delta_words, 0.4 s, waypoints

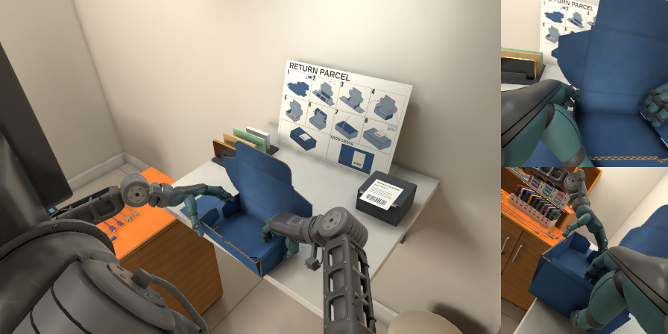R 16 668 588, -23 95 22, -69 -32 65, 46, tips 15 20 125, 21 81 125, 4 81 125, -13 82 121. L -141 656 697, 62 71 -34, -56 10 -82, 96, tips 15 19 119, 23 -114 120, 2 -116 121, -13 -115 118. Base. Camera 1525, -4 58 81, 100 8 0

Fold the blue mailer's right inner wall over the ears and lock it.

R right 0 tipaway 0 close 1t500500500i500500500m500499499r500500500 L right 6 down 13 near 1 tipaway 5 ccw 4 tipright 4t500500500i490500499m506504501 B500500500
